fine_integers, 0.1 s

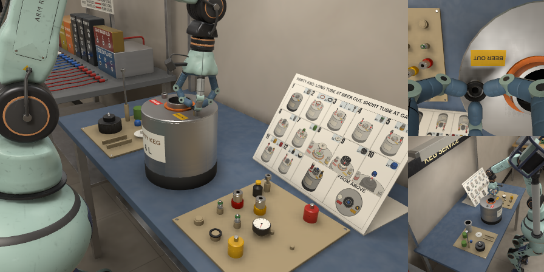R 357 -45 223, -12 0 -99, 49 87 -7, 23, tips 0 -21 132, 17 9 133, -17 9 133. Base. Camera -136 -755 556, 53 73 -43, 81 -59 1
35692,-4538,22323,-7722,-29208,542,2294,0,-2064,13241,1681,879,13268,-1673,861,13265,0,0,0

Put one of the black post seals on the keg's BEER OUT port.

35836,-4642,22325,-7671,-29055,445,758,0,-1814,13122,1334,576,12990,-1314,642,13015,3,0,0
